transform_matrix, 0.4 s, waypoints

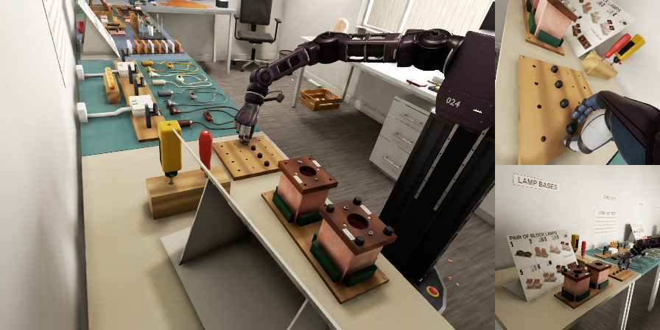R 507 -428 29, 0 0 -100, 86 50 0, 28, tips 13 19 105, 19 60 106, 5 60 105, -8 34 55, -18 33 50. Base. Camera 1048 235 519, -53 -63 -57, -81 58 10
matrix: -0.503 0.864 -0.004 0.507 0.864 0.503 0.004 -0.428 0.006 -0.001 -1.000 0.029; gripper: 0.028; thumb: 0.013 0.019 0.105; index: 0.019 0.060 0.106; middle: 0.005 0.060 0.105; ring: -0.008 0.034 0.055; little: -0.018 0.033 0.050
base: 0.000 0.000 0.000

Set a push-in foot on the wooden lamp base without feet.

matrix: -0.503 0.865 -0.002 0.508 0.865 0.503 0.003 -0.428 0.003 0.000 -1.000 0.025; gripper: 0.018; thumb: 0.013 0.025 0.105; index: 0.019 0.054 0.106; middle: 0.005 0.055 0.105; ring: -0.008 0.033 0.055
